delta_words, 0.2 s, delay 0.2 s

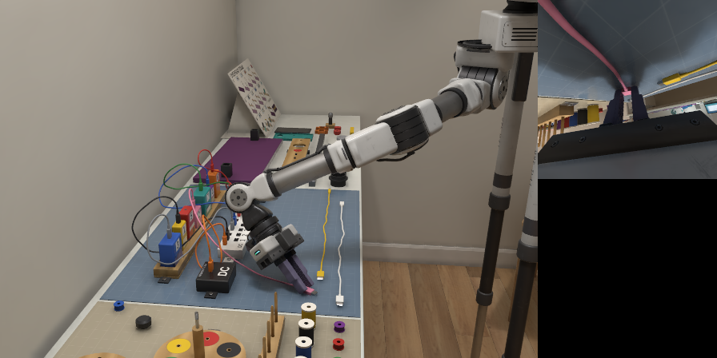R 62 603 1005, 56 70 -44, 61 0 79, 14. Base. Camera 1381, -1 34 94, 100 2 0

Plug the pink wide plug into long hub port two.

R left 2 up 22 away 5 tipaway 2 ccw 1 tipleft 4 close 14 B500500500
